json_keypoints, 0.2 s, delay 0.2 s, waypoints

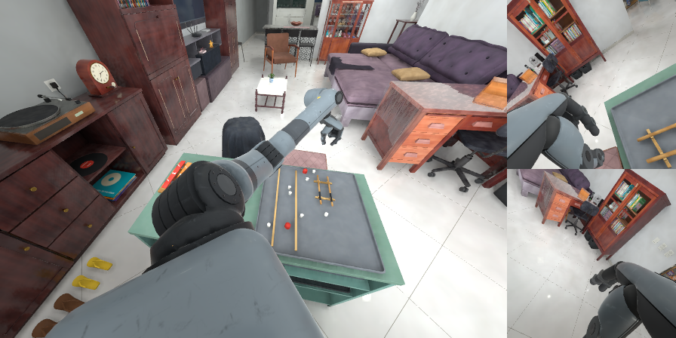R 337 -501 470, 0 0 -100, 100 0 0, 96, tips 17 -13 122, 29 106 123, 6 107 125, -18 107 121. L 689 467 208, -1 0 -100, -90 43 0, 9, tips 17 -28 123, 25 -64 124, 6 -44 75, -13 -40 67. Base. Head 62 46. Camera 89 72 681, 33 61 -72, 88 -47 0
{"right": {"points": [337.0, -501.0, 589.9, 279.0, -501.0, 469.9, 395.0, -501.0, 469.9], "thumb": [16.8, -12.7, 121.9], "index": [29.1, 106.0, 123.5], "middle": [5.6, 107.0, 124.6], "ring": [-18.0, 106.8, 121.1]}, "left": {"points": [689.4, 467.5, 328.1, 675.8, 473.2, 208.2, 701.7, 460.7, 208.1], "thumb": [17.1, -28.5, 123.1], "index": [25.0, -63.9, 124.5], "middle": [5.6, -43.7, 75.2], "ring": [-13.1, -40.1, 67.1]}, "base": [0.0, 0.0, 0.000], "head": [1.082, 0.802]}

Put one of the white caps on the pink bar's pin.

{"right": {"points": [335.7, -502.3, 589.5, 277.8, -502.2, 469.5, 393.8, -502.2, 469.5]}, "left": {"points": [690.3, 464.5, 328.1, 676.6, 470.4, 208.2, 702.5, 458.1, 208.1], "thumb": [16.9, -29.4, 122.7], "index": [24.9, -64.1, 124.5], "middle": [5.6, -43.7, 75.5], "ring": [-13.1, -40.1, 67.3]}, "base": [0.0, 0.0, 0.033]}
